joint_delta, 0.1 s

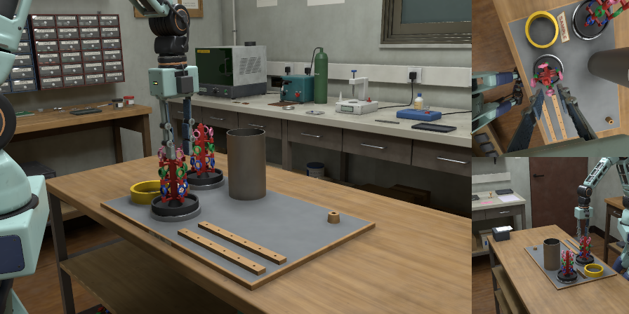R joints -20 17 18 113 -7 51 -74, 382 245 180, 1 0 -100, 91 42 1, 35. Torso joints 403. Base. Camera 215 -782 429, 27 93 -26, 96 -29 -3

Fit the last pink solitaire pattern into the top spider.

R507499501501507498490500 B500500500
